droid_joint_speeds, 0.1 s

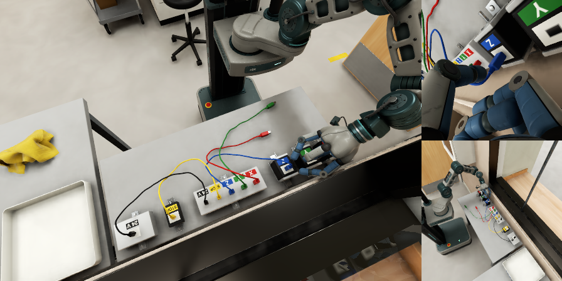R joints -47 34 39 94 57 36 -33, 601 -26 124, 8 -68 -73, 99 11 0, 28, tips 0 -23 158, -17 0 122, 0 24 159, 23 0 93. Torso joints 518. Base. Camera 692 -316 717, -38 7 -92, 27 96 -4

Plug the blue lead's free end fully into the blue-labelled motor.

[-0.11, 0.30, -0.85, 0.44, -0.37, 0.43, -0.13, 0.81, 0.000, 0.000, 0.000, 0.000, 0.000, 0.000, 0.000, -0.053, -0.003, 0.000, 0.000, 0.000, 0.000, 0.000, 0.000, 0.00]
